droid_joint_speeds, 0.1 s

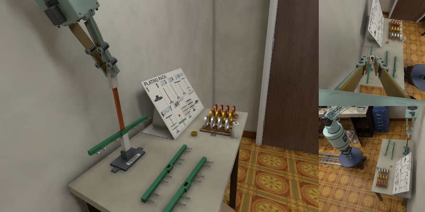R joints -4 58 52 152 -74 -77, 1056 -78 355, -1 -45 -89, -100 0 1, 17. Torso joints 157. Camera 622 302 404, 53 -78 -33, -84 -53 -10

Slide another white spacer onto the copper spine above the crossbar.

[0.00, 0.06, 0.13, -0.03, 0.17, 0.10, 1.00, 0.000]
